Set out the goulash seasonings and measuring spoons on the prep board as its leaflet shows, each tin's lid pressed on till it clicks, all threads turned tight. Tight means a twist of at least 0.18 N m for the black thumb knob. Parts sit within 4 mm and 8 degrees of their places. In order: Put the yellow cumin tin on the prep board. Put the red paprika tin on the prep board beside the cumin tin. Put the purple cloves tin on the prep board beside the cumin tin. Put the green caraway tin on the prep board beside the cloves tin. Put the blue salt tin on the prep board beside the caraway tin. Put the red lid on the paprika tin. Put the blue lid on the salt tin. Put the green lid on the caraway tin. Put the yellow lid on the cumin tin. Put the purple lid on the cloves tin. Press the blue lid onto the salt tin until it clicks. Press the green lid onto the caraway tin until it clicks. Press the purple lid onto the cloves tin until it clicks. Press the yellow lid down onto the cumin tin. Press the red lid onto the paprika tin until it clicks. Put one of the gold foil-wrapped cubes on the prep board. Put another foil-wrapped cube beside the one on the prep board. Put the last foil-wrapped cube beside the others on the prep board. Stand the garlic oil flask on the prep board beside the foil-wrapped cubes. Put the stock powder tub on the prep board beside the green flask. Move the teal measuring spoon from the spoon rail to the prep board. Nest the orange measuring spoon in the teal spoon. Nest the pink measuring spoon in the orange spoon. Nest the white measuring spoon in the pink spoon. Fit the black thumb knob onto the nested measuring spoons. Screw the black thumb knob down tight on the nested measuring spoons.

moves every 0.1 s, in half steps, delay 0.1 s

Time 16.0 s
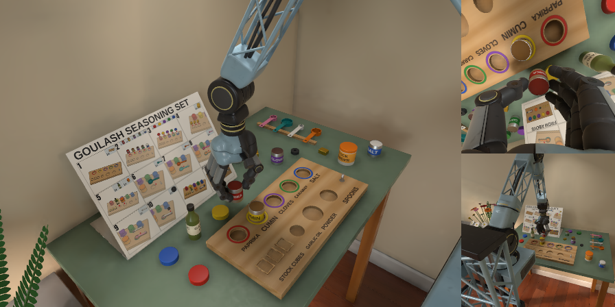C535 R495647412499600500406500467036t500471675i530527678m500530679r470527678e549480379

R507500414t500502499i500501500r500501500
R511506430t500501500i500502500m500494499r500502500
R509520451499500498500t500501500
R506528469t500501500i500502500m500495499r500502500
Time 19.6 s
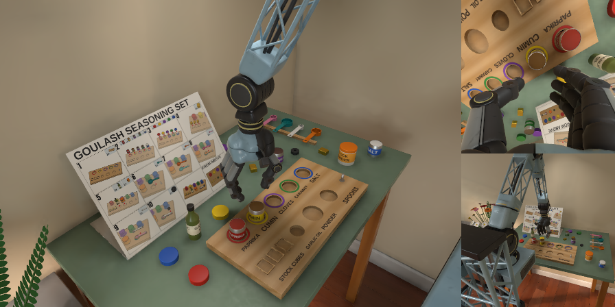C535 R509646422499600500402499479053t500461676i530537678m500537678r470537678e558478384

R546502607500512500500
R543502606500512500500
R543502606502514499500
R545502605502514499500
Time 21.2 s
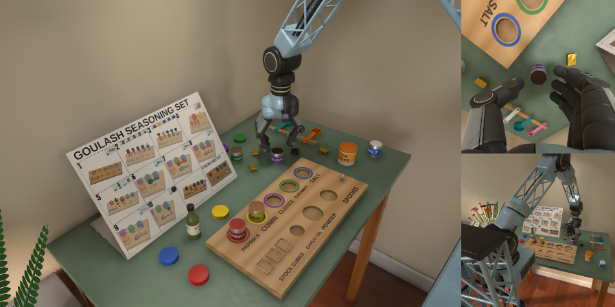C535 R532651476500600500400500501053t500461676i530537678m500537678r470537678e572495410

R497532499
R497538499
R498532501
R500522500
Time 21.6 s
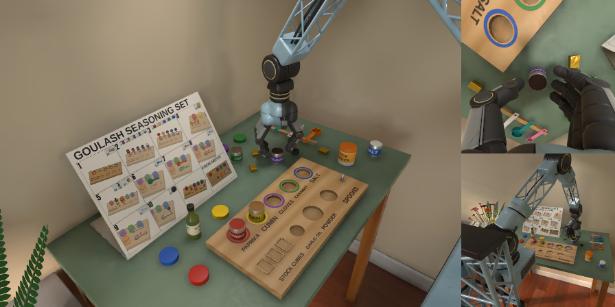C535 R532658476500600500400500501053t500461676i530537678m500537678r470537678e570499413

R500516500t500502500i500499500m500498500r500499500
R500510500t500505500i500496500m500495500r500496500
hold
Rt500505500i500495500m500495500r500495500
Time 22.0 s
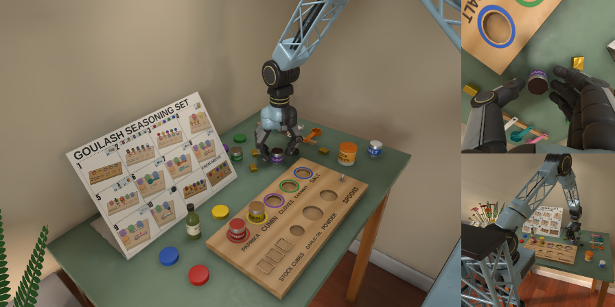C535 R532661476500600500400500501046t500464676i530534678m500533678r470534678e570501414

Rt500505500i500496500m500495500r500496500
R500500500498500501500i500496500r500496500
Rt500503499i500499500m500499500r500499500
R500500500500500500500t500510497i500496499m500496499r500496499
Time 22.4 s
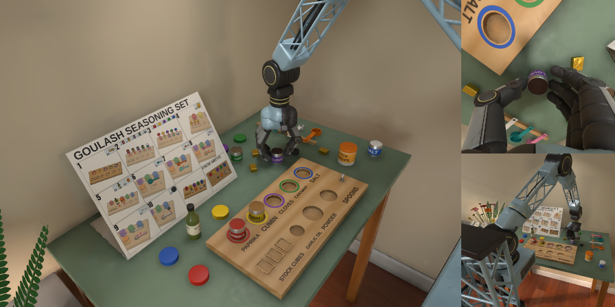C535 R532661476500600500400500501039t500468676i530530678m500530678r470530678e571501415

Rt500517494i500493498m500492497r500493498
R499496498t500516495m500490497
R500478496t500513497i500494499m500487497r500494499
R497458486500502500500t500507499i500498500m500488498r500498500
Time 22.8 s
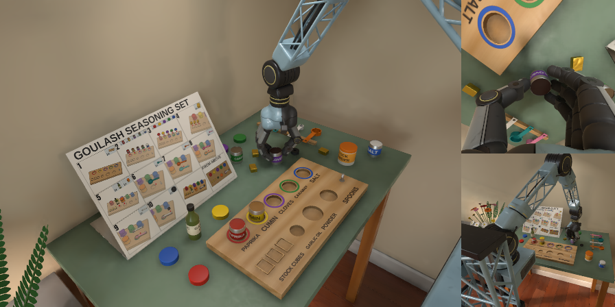C535 R532659475500600500400500501036t500474674i530524676m500533678r470524676e571500414

R493458458500508500500t500504500i500500501m500489498r500500501
R488470429500514500500t500501500i500503501m500490498r500503501
R485476408500518500500t500501500i500504501m500491498r500504501
R483474395500520500500t500499500m500492499
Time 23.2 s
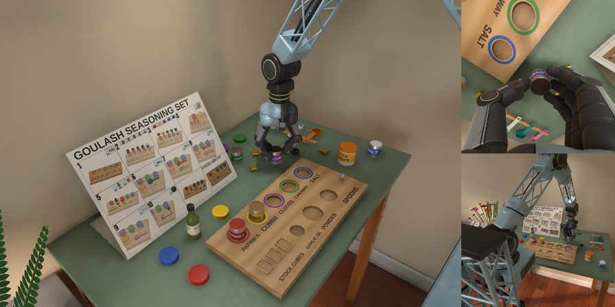C535 R529652462499600500400499510037t500472675i530525677m500532679r470525677e569490404

R484478390499522498500i500503501m500494499r500503501
R484482390497522499500
R485488396497520499500t500501500i500502501r500502501
R487490404499518498500m500496499
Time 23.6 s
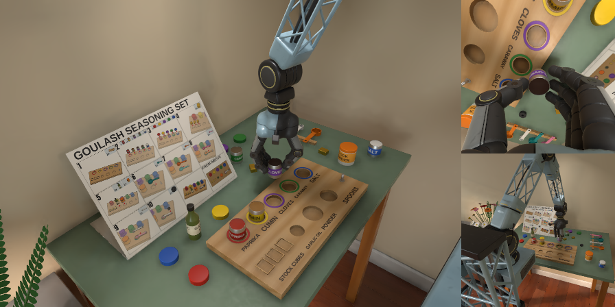C535 R526648438499600500403499526038t500470676i530528678m500531679r470528678e563480390

R487494416499516498500t500501500
R489498431498512501500t500501500i500501500r500501500
R492516454498508501500
R497528474t500501500i500501500r500501500
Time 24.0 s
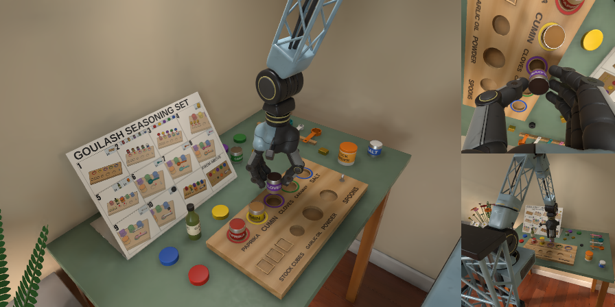C535 R524648423499600500406499535038t500469676i530529678m500531679r470529678e559477382

R497524490499502498500
hold
hold
hold
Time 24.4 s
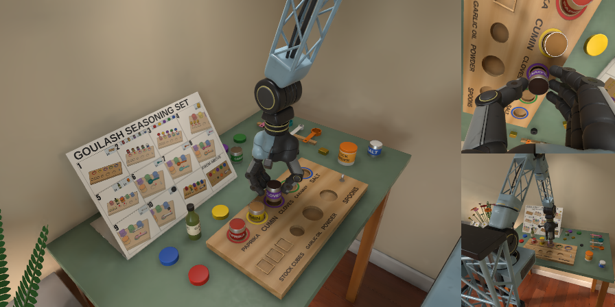C535 R524651422500600500407500536039t500469676i530529678m500531678r470529678e557478383

R500506500
R502512499m500497500
R503516501
R501514502t500501499
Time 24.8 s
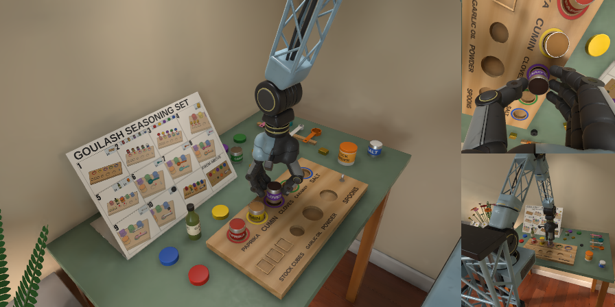C535 R524654422500600500407500536039t500469676i530529678m500531679r470529678e556480384

R500514500
R499512498
R500510500m500497499
R500508500t500502500
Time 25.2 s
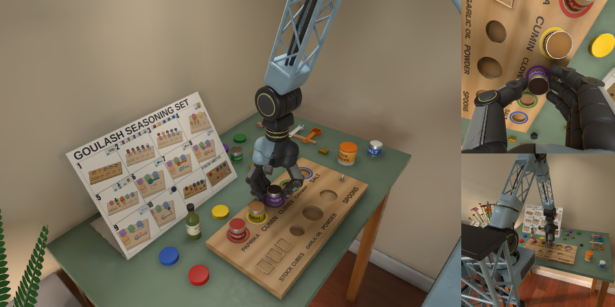C535 R524656422500600500407500536039t500468676i530529678m500530679r470529678e555482386

R502508499t500501500m500499500
Rt500499500m500501500
R500502500i500501500r500501500
Rt500499500i500502500m500502500r500502500
Rt500498500
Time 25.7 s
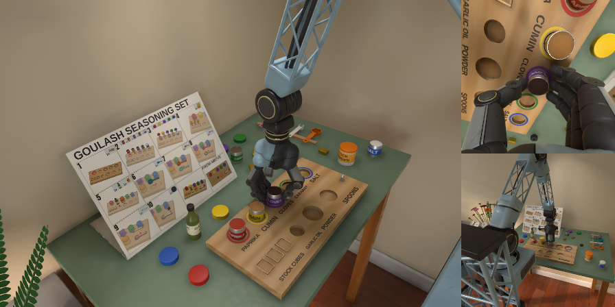C535 R524658422500600500407500536040t500467676i530530678m500531679r470530678e554482386

Rt500497500i500504500m500504500r500504500
Rt500495500i500505500m500505500r500505500
hold
Rm500502499
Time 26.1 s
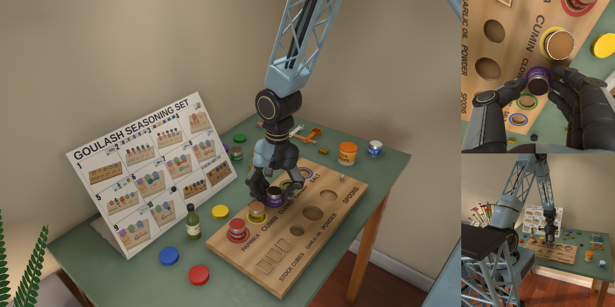C535 R524658422500600500407500536049t500463676i530535678m500536679r470535678e554482386

R500494500m500500499
R500472500
R499454507t500498500i500502500m500501500r500502500
R493454532500502500500
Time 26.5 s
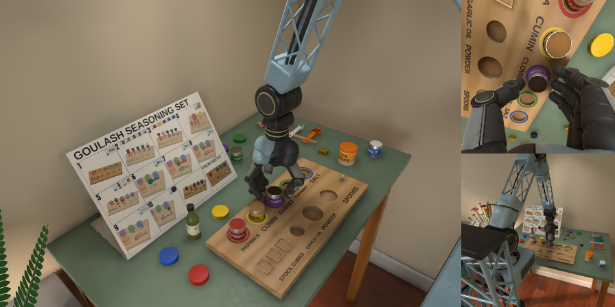C535 R524652422500600500407500536051t500462676i530536678m500536678r470536678e557479384

R482466563500506500500t500499500i500501500r500501500
R477484591498508501500e501520527
R474496604498508501500e493536541
R468498612500508500500e491542546
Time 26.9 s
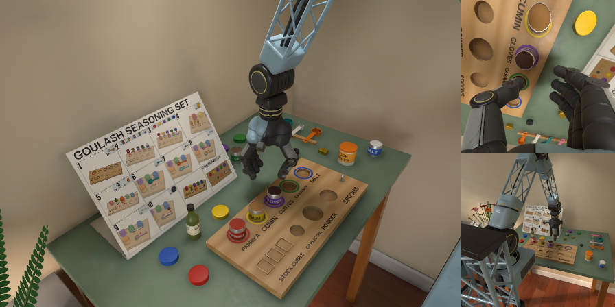C535 R519648440500600499408500540052t500461676i530537678m500537678r470537678e558482388

R467498613500508500500e490546547
R467498613500508500500
R468502610501508502500
R464504600501508502500
